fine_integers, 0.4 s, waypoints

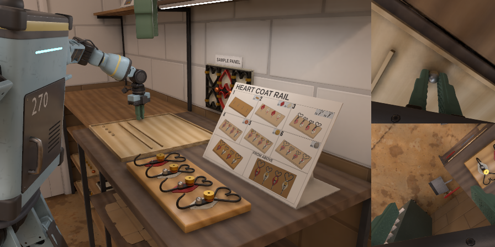R 380 -335 458, 0 0 -100, 0 100 0, 110. L 234 762 29, 0 0 -100, 66 75 0, 15. Base. Camera 416 -804 457, 3 96 -29, 100 -4 -2
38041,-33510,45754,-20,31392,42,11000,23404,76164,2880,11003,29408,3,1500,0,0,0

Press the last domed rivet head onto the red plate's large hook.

37993,-33555,45762,-20,31386,48,11000,25805,60161,4198,5953,30835,-29,700,-18,-20,0
